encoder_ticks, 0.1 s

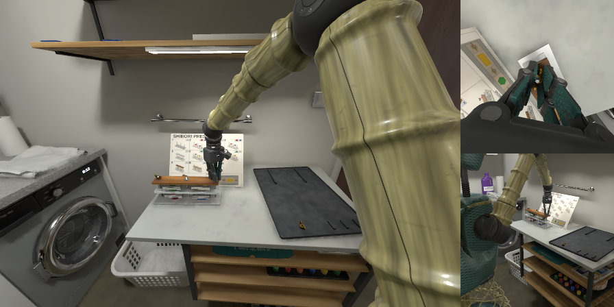R joints 148 0 18 96 -10 -53 168, 751 -55 137, -1 2 -100, -55 83 2, 12. Torso joints 458. Base. Camera 141 -17 539, 89 -16 -42, -18 -98 0
3731,2044,2253,3146,1933,1442,3962,12,458,0,0,2048

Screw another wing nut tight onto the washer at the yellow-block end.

3730,2039,2249,3145,1940,1444,3926,45,458,0,0,2048
